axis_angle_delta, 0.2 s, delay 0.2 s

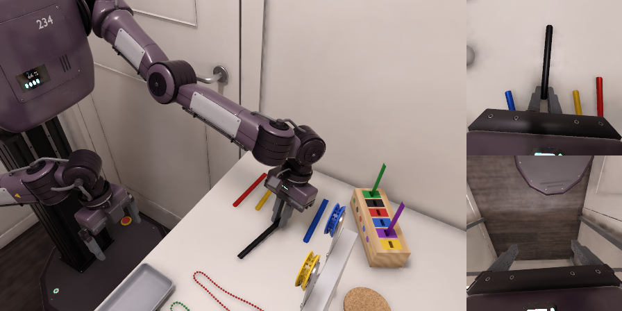R 330 -98 -9, 15 0 -99, 0 100 0, 110. L 655 115 19, -8 -25 -96, -96 29 0, 12. Camera 812 -366 663, -38 65 -66, 87 50 -1

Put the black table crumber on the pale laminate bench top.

right position: 0.0 0.0 0.0
left position: 0.0 0.1 -0.5; rotation: 0.76 -0.58 0.31 0.1; gripper: 0.0
